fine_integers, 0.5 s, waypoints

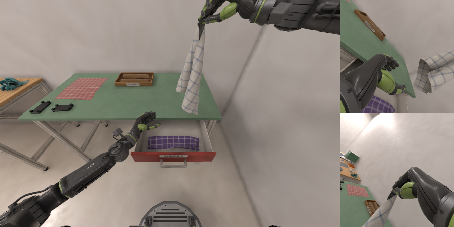R 570 -105 1376, 47 68 -56, 32 46 83, 0, tips 13 43 124, 20 50 125, 3 49 126, -12 47 122, -28 49 110. L 500 77 981, 40 -92 -1, -92 -40 0, 60, tips 15 -9 124, 21 -85 126, 4 -85 125, -13 -84 122, -27 -87 109. Base. Head 0 45. Camera 104 0 1420, 71 0 -71, 0 -100 0
57047,-10497,137596,7585,24442,12905,0,1334,4332,12404,2022,4957,12523,250,4870,12586,-1240,4719,12192,-2803,4925,10950,49993,7680,98123,15094,-9910,14961,6040,1497,-925,12418,2086,-8474,12562,387,-8454,12544,-1290,-8437,12167,-2746,-8685,10888,0,0,0,-10,7857

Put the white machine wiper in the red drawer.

56332,-11179,137998,4821,25858,13683,0,1866,7182,10996,1941,3291,11734,500,3942,12106,-1239,4742,12190,-2796,4922,10951,51446,7983,97324,14126,-10800,13919,6052,1505,-933,12420,2082,-8479,12559,384,-8372,12553,-1272,-8399,12157,-2737,-8691,10884,17,4,1,-15,7859
